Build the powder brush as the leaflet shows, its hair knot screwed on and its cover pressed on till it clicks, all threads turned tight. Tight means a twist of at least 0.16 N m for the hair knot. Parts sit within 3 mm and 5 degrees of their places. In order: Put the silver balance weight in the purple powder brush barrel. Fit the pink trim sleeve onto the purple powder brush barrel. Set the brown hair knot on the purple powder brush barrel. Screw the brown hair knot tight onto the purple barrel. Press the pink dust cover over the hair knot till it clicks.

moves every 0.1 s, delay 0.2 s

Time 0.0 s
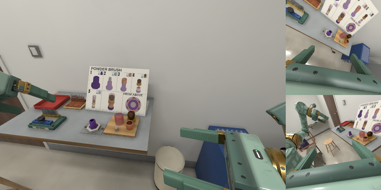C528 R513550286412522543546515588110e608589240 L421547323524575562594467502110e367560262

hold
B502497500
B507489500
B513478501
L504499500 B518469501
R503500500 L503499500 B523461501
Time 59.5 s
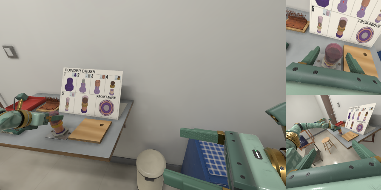C528 R513550286412522543546515588110e608589239 L389591367514556582599500484080e364537255

L495464476
L497466478
L498474483
L498481488
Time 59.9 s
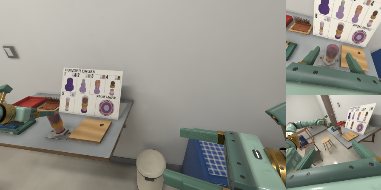C528 R513550286412522543546515588110e608589240 L388576357514555582599500484080e364528244

L498489493
hold
hold
hold
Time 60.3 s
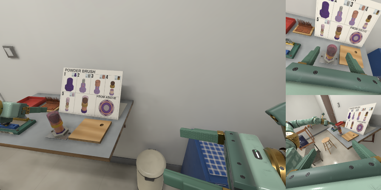C528 R513550286412522543546515588110e608589240 L387571354514555582599500483080e365525240

hold
hold
hold
hold
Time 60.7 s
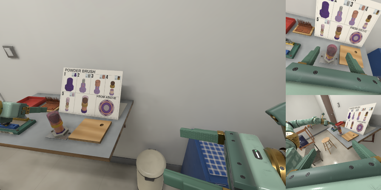C528 R513550286412522543546515588110e608589240 L387571354514556582599500483080e365525240

hold
hold
hold
hold
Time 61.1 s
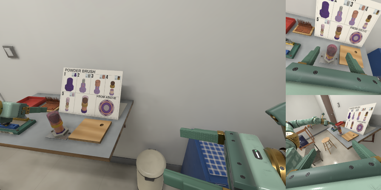C528 R513550286412522543546515588110e608589240 L387571354514556582599500483080e365525240

done
